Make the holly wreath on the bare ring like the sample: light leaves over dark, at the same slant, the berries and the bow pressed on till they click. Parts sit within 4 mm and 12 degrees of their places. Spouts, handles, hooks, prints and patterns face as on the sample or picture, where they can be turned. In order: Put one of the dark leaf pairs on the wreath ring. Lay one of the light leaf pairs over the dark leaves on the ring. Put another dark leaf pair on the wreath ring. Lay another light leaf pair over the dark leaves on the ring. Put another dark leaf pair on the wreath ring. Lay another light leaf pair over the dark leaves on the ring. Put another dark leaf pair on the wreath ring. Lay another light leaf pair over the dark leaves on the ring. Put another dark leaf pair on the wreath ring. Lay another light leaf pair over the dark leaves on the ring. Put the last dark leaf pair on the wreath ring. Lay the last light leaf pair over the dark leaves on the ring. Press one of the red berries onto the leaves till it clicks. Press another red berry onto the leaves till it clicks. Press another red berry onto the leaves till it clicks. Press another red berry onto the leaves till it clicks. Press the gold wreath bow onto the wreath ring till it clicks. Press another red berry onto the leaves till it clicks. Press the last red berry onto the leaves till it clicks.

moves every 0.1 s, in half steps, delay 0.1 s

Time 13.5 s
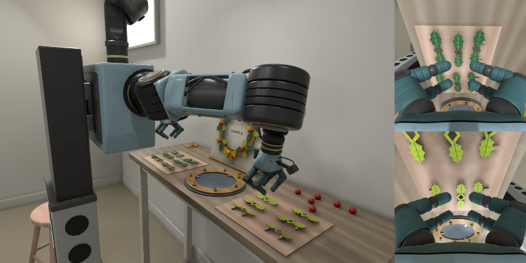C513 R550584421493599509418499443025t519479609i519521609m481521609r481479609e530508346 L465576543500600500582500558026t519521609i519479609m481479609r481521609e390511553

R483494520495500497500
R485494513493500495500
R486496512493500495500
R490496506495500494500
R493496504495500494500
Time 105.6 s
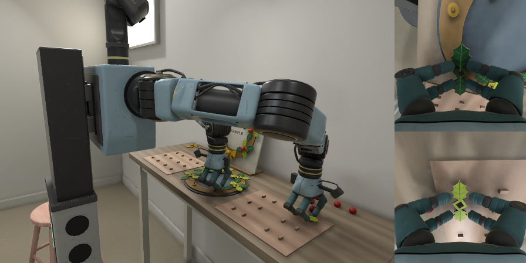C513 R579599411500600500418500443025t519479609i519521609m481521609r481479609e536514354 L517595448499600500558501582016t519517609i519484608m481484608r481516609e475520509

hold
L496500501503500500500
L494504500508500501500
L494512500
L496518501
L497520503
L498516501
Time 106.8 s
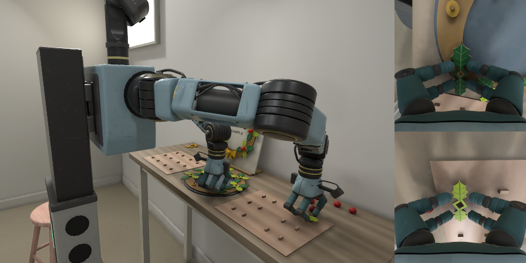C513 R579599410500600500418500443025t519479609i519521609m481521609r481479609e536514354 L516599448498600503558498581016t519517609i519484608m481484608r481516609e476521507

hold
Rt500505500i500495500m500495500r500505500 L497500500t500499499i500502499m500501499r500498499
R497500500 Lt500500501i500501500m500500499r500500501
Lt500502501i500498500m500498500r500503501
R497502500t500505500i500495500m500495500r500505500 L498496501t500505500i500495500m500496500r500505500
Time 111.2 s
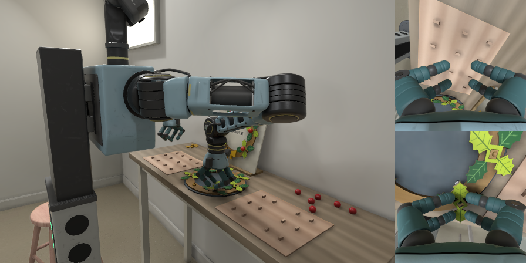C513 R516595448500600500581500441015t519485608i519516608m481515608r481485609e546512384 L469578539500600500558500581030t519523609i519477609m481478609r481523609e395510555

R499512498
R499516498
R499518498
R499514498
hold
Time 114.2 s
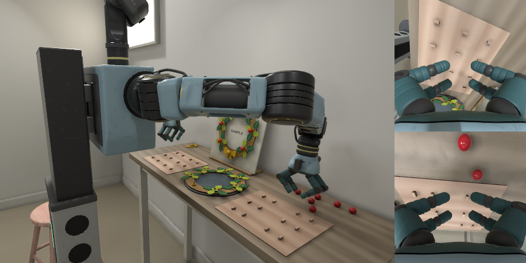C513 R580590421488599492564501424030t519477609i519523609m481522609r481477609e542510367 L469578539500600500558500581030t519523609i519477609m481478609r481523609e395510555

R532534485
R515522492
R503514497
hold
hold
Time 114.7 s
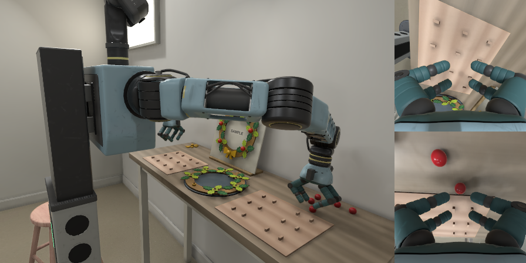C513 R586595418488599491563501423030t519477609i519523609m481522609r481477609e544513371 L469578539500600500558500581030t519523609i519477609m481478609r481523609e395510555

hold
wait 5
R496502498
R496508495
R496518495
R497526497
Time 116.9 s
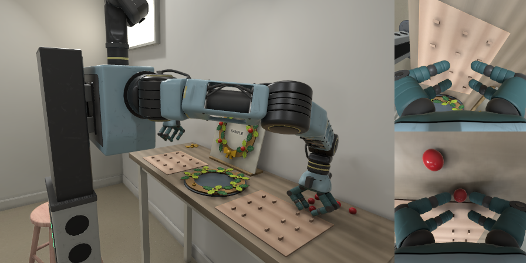C513 R586601418489599491563500423024t519480609i519520609m481520609r481480609e544515372 L469578539500600500558500581030t519523609i519477609m481478609r481523609e395510555

Rt500505500i500495500m500495500r500505500
R497498500500500500500t500505500i500495500m500495500r500505500
R496490501t500500499i500500499m500495500r500505500
R493474504t500499499i500500499m500495500r500505500
R481450514m500495500r500505500
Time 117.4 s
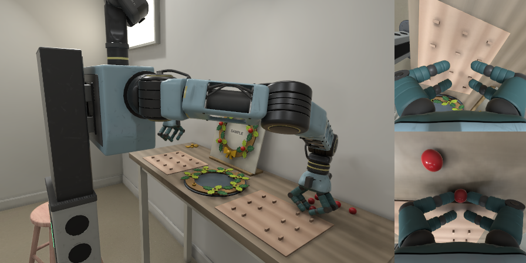C513 R586601418488599490563499422016t519485610i519517610m481513609r481487609e544515372 L469578539500600500558500581030t519523609i519477609m481478609r481523609e395510555

R461424534m500495500r500505500e498466489 Le504500499
R432422559m500495500r500505500e498464494
R405440583i500499499m500499499r500501499e502470511
R384466601t500506497i500491495m500494495r500506495e508478533
R372486612t500510493i500485489m500488488r500512488
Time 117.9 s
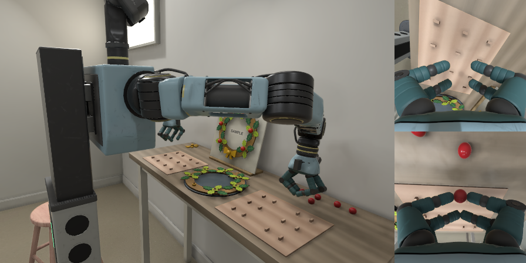C513 R577589426489599490563499422017t519483609i519517609m481507610r481493610e544510370 L469578539500600500558500581030t519523609i519477609m481478609r481523609e395510555

R367494616t500513490i500481485m500484484r500516484
R364498618m500486487r500514487
R363500617t500512492m500486488r500514488
R362500618
R362500618e499502615
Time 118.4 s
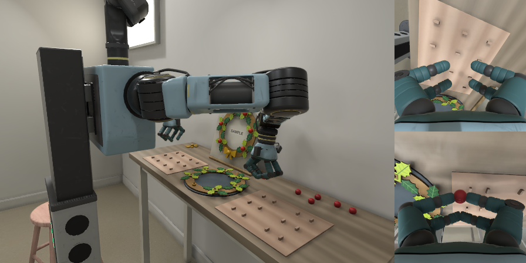C513 R552587449489599490563499422012t519486607i519515608m481505606r481495606e546508383 L469578539500600500558500581030t519523609i519477609m481478609r481523609e395510555

R362500618e490498625
R363500620
R364500618
R369500614
R375502606
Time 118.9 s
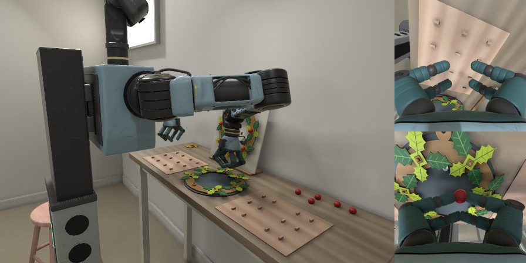C513 R526587474489599489563499422012t519486607i519515608m481505607r481495607e544508408 L469578539500600500558500581030t519523609i519477609m481478609r481523609e395510555

R393510591
R419522568
R447532543
R472536522
R487530506
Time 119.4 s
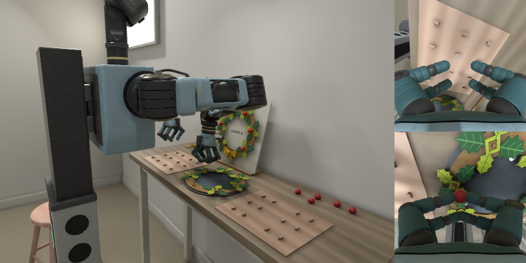C513 R506590491489599489563499422012t519486607i519515608m481505607r481495607e536512428 L469579539500600500558500581030t519523609i519477609m481478609r481523609e395510555

R496522501
hold
R499506498
hold
hold
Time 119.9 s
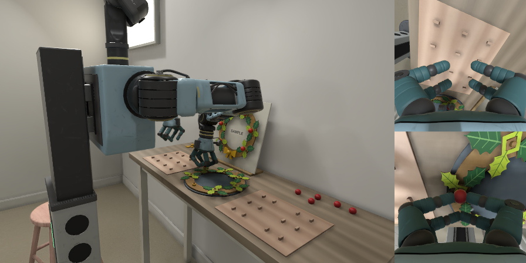C513 R505594493488599490563500422012t519486607i519515608m481505607r481495607e535515429 L469578539500600500558500581030t519523609i519477609m481478609r481523609e395510555

hold
hold
hold
R502498496
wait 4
R499500496
R498500494
R498504494
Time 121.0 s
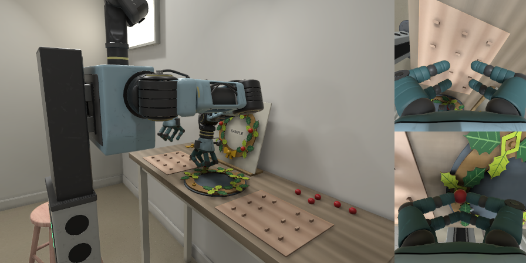C513 R505595492488599490563500422012t519486607i519515608m481505607r481495607e535515429 L469578539500600500558500581030t519523609i519477609m481478609r481523609e395510555

R499508496
R497512497
R499512498
R499514498
R500514497
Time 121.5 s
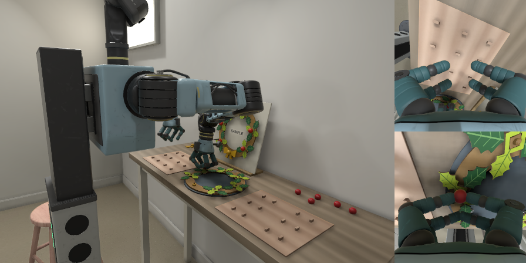C513 R505596492488599490563500422012t519486607i519515608m481505607r481495607e535516429 L469578539500600500558500581030t519523609i519477609m481478609r481523609e395510555

R499514496
R499516496
R500518497500500500500
hold
R502500499500500500500
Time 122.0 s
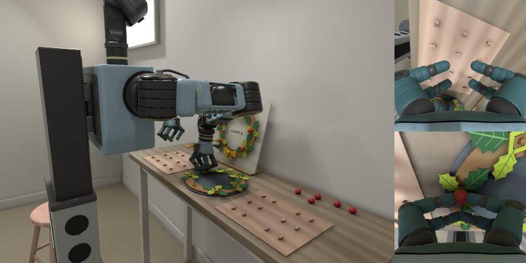C513 R505598492489599491563500422012t519486607i519515607m481505607r481495607e535516430 L468578539501600500558500581030t519523609i519477609m481478609r481523609e395510555

R500498497
hold
hold
hold
hold
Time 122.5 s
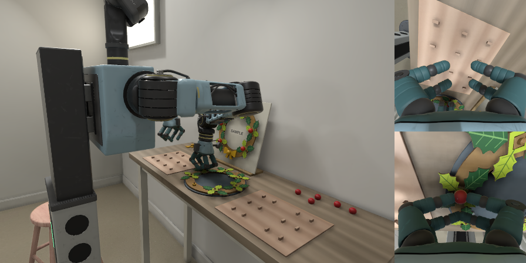C513 R505597492489599491563500422012t519487607i519515607m481505607r481495607e535516429 L469579539500600500558500581030t519523609i519477609m481478609r481523609e395510555

Rt500510493i500483488
R500500494t500505497i500491495m500493495r500507495
Rt500499500i500501500m500501500r500499500
R500498494t500498500i500502500m500502500r500498500
R499494496t500496500i500504500m500504500r500496500
R503478495t500492501i500508501m500514500r500486500
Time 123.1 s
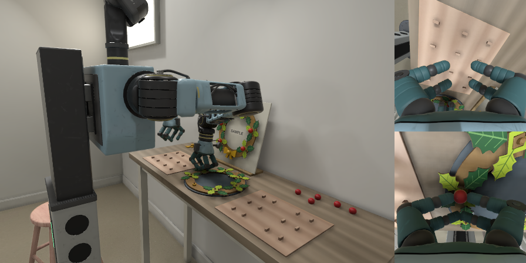C513 R505597492489599491563500422016t519484607i519517607m481507607r481493607e535516429 L469578539500600500558500581030t519523609i519477609m481478609r481523609e395510555

R511462491500502500500t500490501i500510502m500514501r500486501
R533448477500506500500t500494501i500506501m500512501r500488501
R557444458500514500500t500499501i500500501m500507501
R591458437498522501500i500498500r500497501
R617476419498528501500
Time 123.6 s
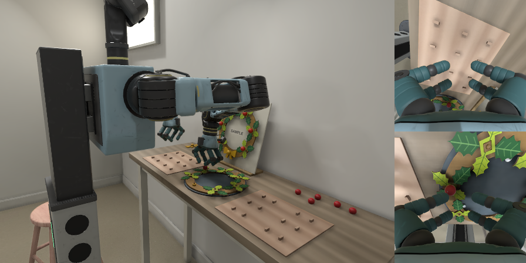C513 R510589488489599492559500419032t519476609i519524609m481521608r481479608e538512425 L469578539501600500558500581030t519523609i519477609m481478609r481523609e395510555

R635492406498532501500
R644498401500532500500
R646498399500534500500
R647498398499534498500e516494396
R647498398499534498500e508496406
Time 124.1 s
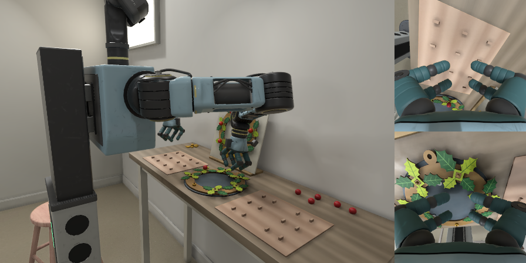C513 R538587470486599495540501408030t519477609i519523609m481522609r481478609e546510402 L469578539501600500558500581030t519523609i519477609m481478609r481523609e395510555

R649500397499534498500e503496418
R650500398499534498500
R649500397499536498500
R644502401499534498500
R637506404499532498500
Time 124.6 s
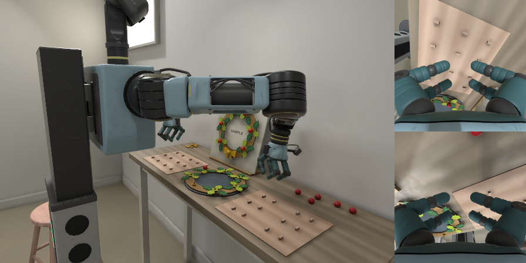C513 R568587449485599498517500401030t519477609i519523609m481522609r481478609e546510384 L469578539500600500558500581030t519523609i519477609m481478609r481523609e395510555

R619520417499528498500
R598534430499524498500
R567540452499516498500
R540538473
R518526490500504497500
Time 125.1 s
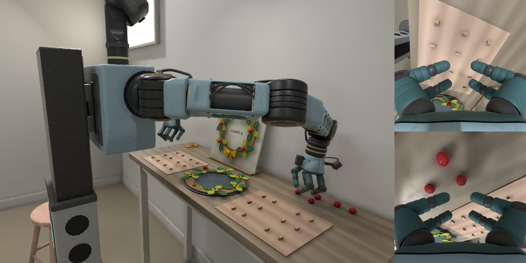C513 R589592434484599500499500400030t519477609i519523609m481522609r481478609e546514381 L469578539500600500558500581030t519523609i519477609m481478609r481523609e395510555

R506518498
hold
hold
hold
hold
hold
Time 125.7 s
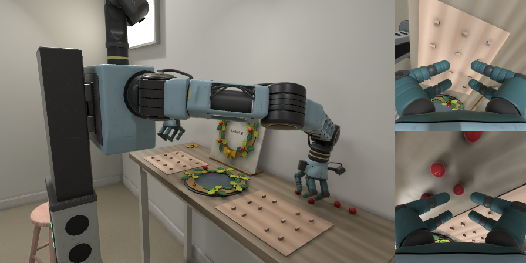C513 R590596434485599500498500400030t519477609i519523609m481522609r481478609e546516383 L469578539500600500558500581030t519523609i519477609m481478609r481523609e395510555

hold
hold
R497498500
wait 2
R494504500
R493510501
R493520501
R494526502
R496524501
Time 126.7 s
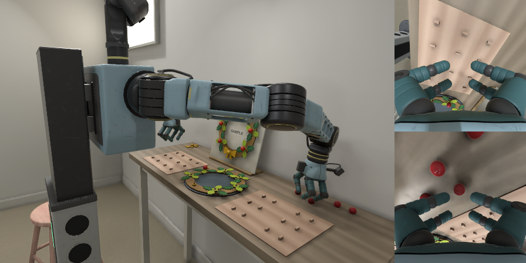C513 R590597434485599500498500400030t519477609i519523609m481522609r481478609e546516383 L469578539500600500558500581030t519523609i519477609m481478609r481523609e395510555

R497518500
R499510498
hold
R499500498500500500500
hold
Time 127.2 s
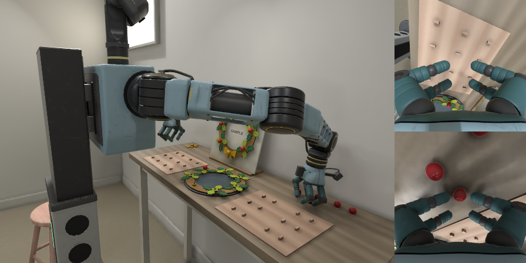C513 R589601434485599500498500400030t519477609i519523609m481522609r481478609e546518384 L469578539500600500558500581030t519523609i519477609m481478609r481523609e395510555

hold
R499500498t500505500i500495500m500495500r500505500
hold
Rt500505500i500495500r500505500
R499500498t500505500i500495500m500495500r500505500
Rt500505500i500495500m500495500r500505500
R497496500t500505500i500495500r500505500
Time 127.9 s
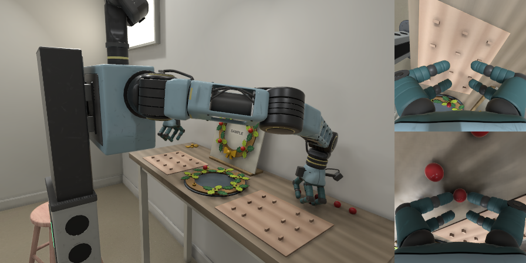C513 R589601434485599500498500400019t519483609i519518609m481517609r481483609e546518384 L469578539500600500558500581030t519523609i519477609m481478609r481523609e395510555

R494482502t500499500i500501500m500495500r500505500
R485462508m500495500r500505500
R463436524500502500500r500505500
R436420545500504500500m500495500r500505500e500454484 Le503502500
R402430573500506500500m500495501r500505500
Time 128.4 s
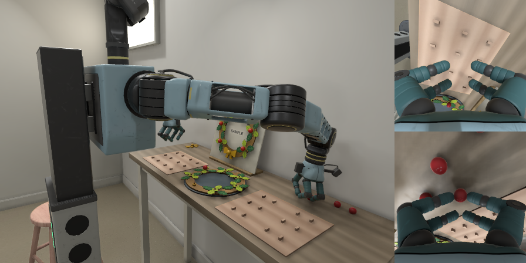C513 R588596436485599500498500400018t519483609i519518609m481511609r481490609e546516382 L469578539500600500558500581030t519523609i519477609m481478609r481523609e395510555

R375454594498508501500r500504500
R357478609498510501500t500501500i500499500m500500499r500501500
R350492620500512503500t500506496i500491495m500494494r500507494
R350496626501512502500t500511493i500484489m500487488r500513488e502492578
R352500629501512502500t500513490i500481484m500483484r500517483e497492600
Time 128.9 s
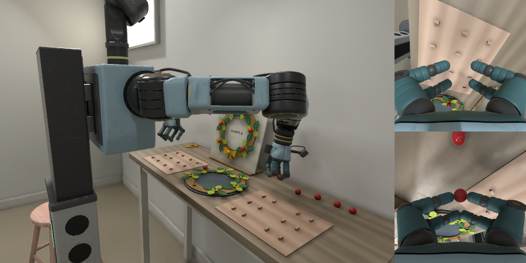C513 R565587454486599501492499400016t519484609i519517609m481507609r481494609e546510385 L469578539500600500558500581030t519523609i519477609m481478609r481523609e395510555

R355500632501510502500i500483486m500485486r500515485
R359500634501510502500t500511492i500483487m500485487r500515486
R371500629501510502500i500483487
R384504620501510502500
R410516595501508502500
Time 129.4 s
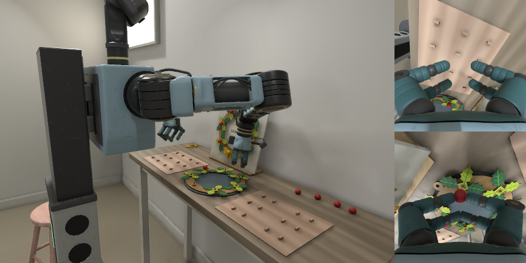C513 R537587481486599501485499401012t519486607i519515608m481505607r481496607e545509407 L469578539500600500558500581030t519523609i519477609m481478609r481523609e395511555

R434528568
R462534539
R483532517503502500500
R495526504
R499518498
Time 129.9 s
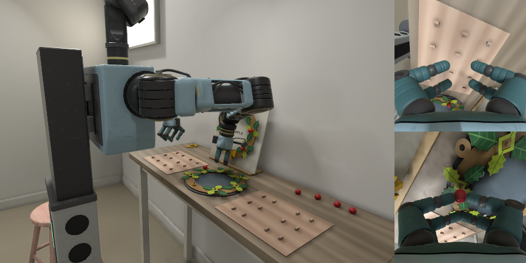C513 R525592495485599502482499402012t519486607i519515608m481505607r481496607e540513421 L469578539500600500558500581030t519523609i519477609m481478609r481523609e395511555

hold
hold
hold
hold
hold
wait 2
